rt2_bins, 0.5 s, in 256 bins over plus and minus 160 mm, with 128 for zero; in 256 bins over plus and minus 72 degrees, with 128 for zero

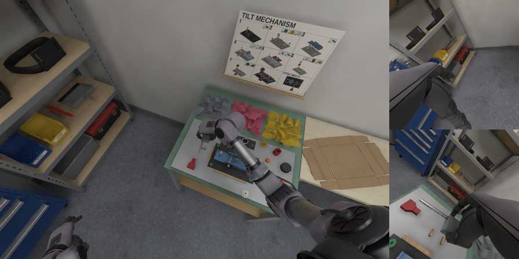R 498 -311 906, 4 -5 -100, 83 56 0, 20, tips 13 22 124, 23 70 125, 5 44 64, -12 42 57, -28 39 52. L 456 339 889, 0 0 -100, -100 0 0, 96, tips 15 12 123, 26 -105 124, 5 -106 125, -16 -106 122, -40 -102 103. Base. Head -36 60. Camera 214 -39 1668, 41 -29 -87, -58 -81 0

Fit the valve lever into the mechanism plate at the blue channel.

0 43 88 125 122 124 124 241 128 128 128 128 128 128 128 129 128 128 129 127 128 128 127 128 128 128 128 128 128 0 128 128 128 128 128 128 128 128 128 128 128 128 128 128 128 128 128 128 128 128
